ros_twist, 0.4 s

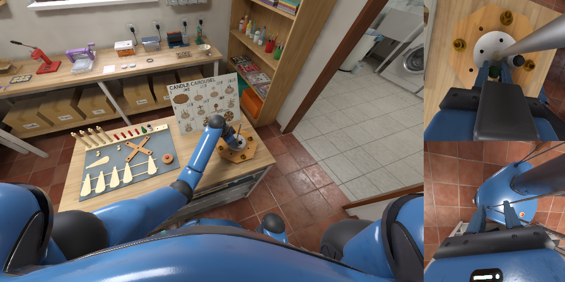R 83 -216 697, -34 1 -94, -58 79 22, 40. L 569 -98 848, 23 -40 -89, -89 -46 -2, 26. Base. Camera 103 2 1498, 58 2 -82, 3 -100 0

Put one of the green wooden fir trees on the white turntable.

right_twist: {linear: {x: 0.000, y: 0.000, z: 0.000}, angular: {x: 0.00, y: 0.00, z: 0.00}}
right_gripper: {position: 0.040}
left_twist: {linear: {x: 0.001, y: 0.000, z: -0.010}, angular: {x: 0.00, y: 0.00, z: 0.00}}
left_gripper: {position: 0.000}
cmd_vel: {linear: {x: 0.000, y: 0.000}, angular: {z: 0.000}}
